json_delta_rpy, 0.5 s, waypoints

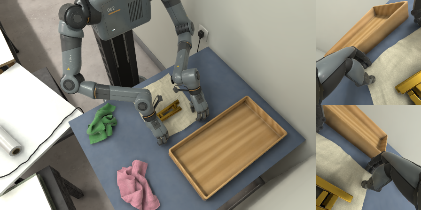R 586 -111 822, 0 1 -100, 100 5 0, 34, tips 16 22 124, 26 72 125, 6 72 125, -15 72 121. L 586 108 819, 1 -1 -100, -100 4 -1, 33, tips 17 -22 124, 26 -72 125, 6 -72 125, -15 -72 121. Base. Camera 984 -365 1938, -43 26 -87, 54 84 -1

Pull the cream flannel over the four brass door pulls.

{"right": {"position": {"x": -3.6, "y": 1.1, "z": -2.9}, "rotation": {"roll": 0.0, "pitch": 0.0, "yaw": -1.8}, "thumb": {"thumb_x": 0.1, "thumb_y": -0.2, "thumb_z": 0.0}, "index": {"index_x": -0.1, "index_y": 0.1, "index_z": 0.0}, "middle": {"middle_x": 0.0, "middle_y": 0.1, "middle_z": 0.0}, "ring": {"ring_x": 0.1, "ring_y": 0.1, "ring_z": 0.0}}, "left": {"position": {"x": -4.7, "y": 1.1, "z": -2.2}, "rotation": {"roll": 0.4, "pitch": 0.5, "yaw": 0.0}, "thumb": {"thumb_x": 0.1, "thumb_y": -0.6, "thumb_z": 0.4}, "index": {"index_x": -0.4, "index_y": -0.1, "index_z": 0.0}, "middle": {"middle_x": 0.0, "middle_y": 0.2, "middle_z": 0.0}, "ring": {"ring_x": 0.2, "ring_y": 0.1, "ring_z": 0.0}}}
